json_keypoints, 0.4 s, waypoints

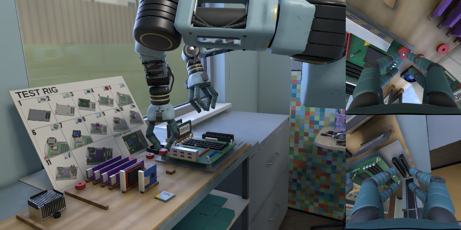R 490 -141 134, -35 14 -93, -38 -92 0, 23, tips 19 -20 131, 19 19 131, -19 19 131, -19 -19 131. L 513 106 61, 2 -6 -100, 84 54 -1, 13, tips 18 14 131, 19 -15 130, -19 -20 130, -19 19 130. Base. Camera -5 783 342, 56 -80 -22, -82 -56 -5
{"right": {"points": [531.8, -158.5, 244.8, 498.4, -121.3, 133.6, 482.0, -161.1, 133.6], "thumb": [18.6, -19.8, 131.0], "index": [18.6, 19.4, 130.9], "middle": [-18.6, 18.9, 130.7], "ring": [-18.6, -18.9, 130.9]}, "left": {"points": [510.3, 113.2, 180.4, 526.9, 115.5, 60.5, 499.1, 97.5, 60.8], "thumb": [18.3, 14.4, 130.6], "index": [18.6, -14.8, 130.4], "middle": [-18.6, -19.6, 130.2], "ring": [-18.6, 18.8, 130.4]}, "base": [0.0, 0.0, 0.000]}

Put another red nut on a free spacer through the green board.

{"right": {"points": [532.2, -158.2, 244.6, 498.8, -121.1, 133.3, 482.3, -161.0, 133.4], "thumb": [18.6, -19.9, 130.9], "index": [18.6, 19.2, 131.0], "middle": [-18.6, 19.2, 130.3], "ring": [-18.6, -18.4, 130.4]}, "left": {"points": [530.4, 132.2, 198.4, 556.4, 129.1, 78.3, 505.6, 114.4, 79.3], "thumb": [18.3, 25.0, 130.9], "index": [18.6, -24.2, 130.6], "middle": [-18.6, -25.6, 130.7], "ring": [-18.6, 25.5, 130.7]}, "base": [-0.1, 0.0, 0.000]}
